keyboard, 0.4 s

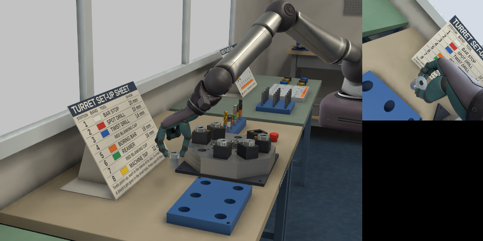R -10 442 1223, -1 100 0, -99 -1 13, 29, tips 15 25 124, 24 68 125, 6 70 125, -10 41 57, -22 41 52. Base. Camera 590, 1 27 96, 100 -2 0

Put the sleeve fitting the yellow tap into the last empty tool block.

> d63 r17 w71 e9 x14 ring 0 1 -1 little -1 1 -1
